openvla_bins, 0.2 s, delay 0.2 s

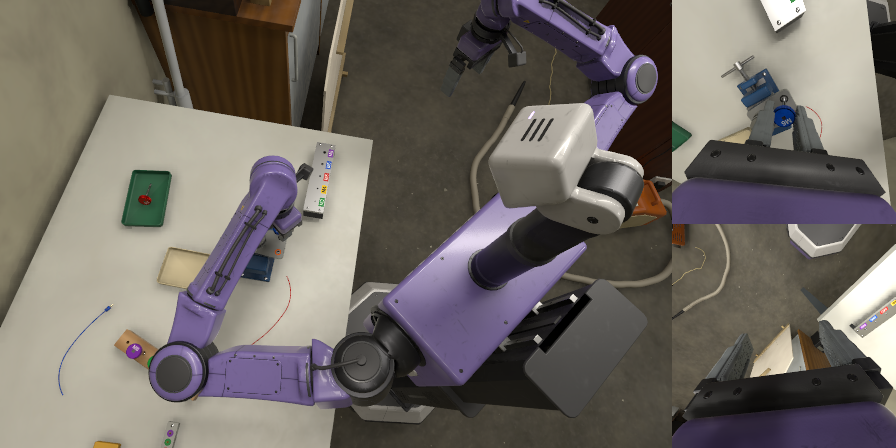R 281 -325 891, -7 38 92, -75 59 -30, 94. L -122 10 878, -7 38 92, 67 70 -23, 29. Base. Camera 949, 7 -38 -92

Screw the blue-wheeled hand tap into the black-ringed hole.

128 128 128 128 128 128 255 128 128 128 128 128 128 108 128 128 128
